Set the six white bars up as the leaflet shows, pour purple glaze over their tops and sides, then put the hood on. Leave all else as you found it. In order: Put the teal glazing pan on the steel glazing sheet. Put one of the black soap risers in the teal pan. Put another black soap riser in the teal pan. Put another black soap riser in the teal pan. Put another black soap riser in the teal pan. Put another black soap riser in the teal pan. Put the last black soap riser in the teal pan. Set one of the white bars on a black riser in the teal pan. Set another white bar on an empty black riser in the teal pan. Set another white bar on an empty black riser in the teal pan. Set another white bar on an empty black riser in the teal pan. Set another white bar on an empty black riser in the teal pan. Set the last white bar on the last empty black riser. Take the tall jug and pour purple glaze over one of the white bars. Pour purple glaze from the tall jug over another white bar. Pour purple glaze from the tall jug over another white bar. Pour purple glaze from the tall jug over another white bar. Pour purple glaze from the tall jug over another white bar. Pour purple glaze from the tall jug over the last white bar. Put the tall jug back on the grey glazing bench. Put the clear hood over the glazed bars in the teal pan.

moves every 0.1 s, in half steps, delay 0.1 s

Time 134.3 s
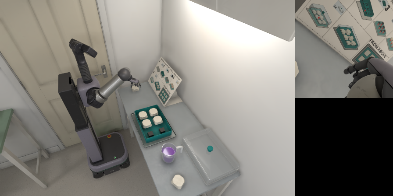C543 R466746560500600499600500504052t512495605i513584605m506536562r492534556e454665496

R474528599500462500500
R482542564502468499500
R491538533
R497522512502490499500
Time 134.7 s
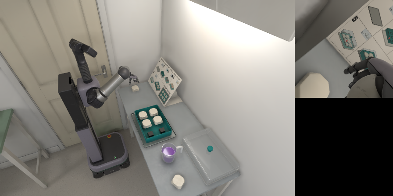C543 R461750581500600499596500529052t512495605i513584605m506536562r492534556e452671507

hold
hold
hold
hold
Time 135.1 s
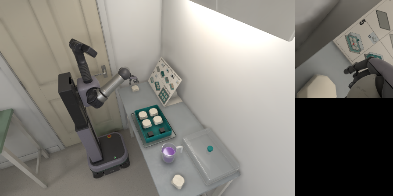C543 R460752582500600500594500533052t512495605i513584605m506536562r492534556e452673509

hold
R499498498
R501498497
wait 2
R499500498
hold
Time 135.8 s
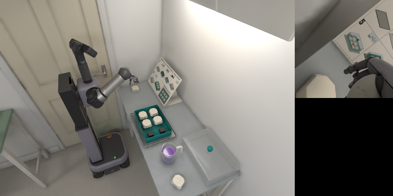C543 R461752582500600500594500533052t512495605i513584605m506536562r492534556e452673508

hold
R498516501t500497499i500503499
R498534501
R501550502
R501556502
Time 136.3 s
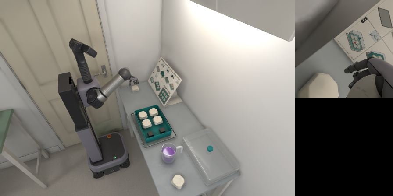C543 R460755582500600500594500533055t512493604i513586605m506536562r492534556e452674509

R501554502
R500546500501498502500e509532509
R500530500
hold
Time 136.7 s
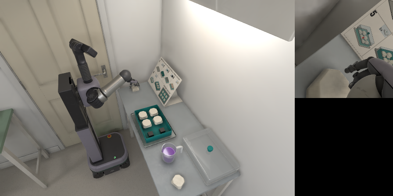C543 R461764582500600500594500533057t512492604i512587604m506536562r492534556e453679512

hold
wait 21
Rt500504501i500496501
Rt500508501i500492501
hold
